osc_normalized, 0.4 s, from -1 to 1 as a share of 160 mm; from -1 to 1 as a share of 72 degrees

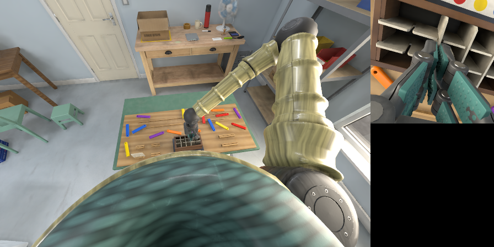R 477 -151 107, -1 0 -100, 12 99 0, 2. Base. Head -15 57. Camera 118 -19 849, 53 -14 -83, -26 -97 0

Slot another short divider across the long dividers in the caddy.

[0.000, 0.001, -0.013, 0.000, 0.000, 0.000, 1.00, 0.000, 0.000, 0.000, 0.000, 0.000]
